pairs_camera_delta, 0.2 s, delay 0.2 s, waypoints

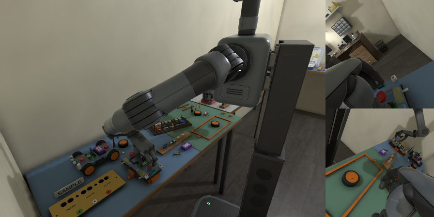R 334 -41 1270, 4 91 42, -59 35 -72, 31, tips 17 14 109, 27 79 110, 6 44 75, -13 40 67. L -77 244 786, 13 93 34, -80 -11 59, 41, tips 17 -18 124, 26 -76 125, 6 -76 124, -13 -40 67. Base. Camera 632, -4 -91 -42

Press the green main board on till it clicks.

R: position x=+0 y=+0 z=+0 rotation rx=+0.0 ry=-0.5 rz=-0.1 thumb thumb_x=+0 thumb_y=+0 thumb_z=+0 index index_x=+0 index_y=+0 index_z=+0 middle middle_x=+0 middle_y=+0 middle_z=+0 ring ring_x=+0 ring_y=+0 ring_z=+0 | L: position x=+2 y=-5 z=+0 rotation rx=+0.1 ry=+0.9 rz=+0.4 grip=+1 thumb thumb_x=+0 thumb_y=+0 thumb_z=+0 index index_x=+0 index_y=+0 index_z=+0 middle middle_x=+0 middle_y=+0 middle_z=+0 ring ring_x=+0 ring_y=+0 ring_z=+0 | base forward=+0 left=+0 turn_left=+0.0
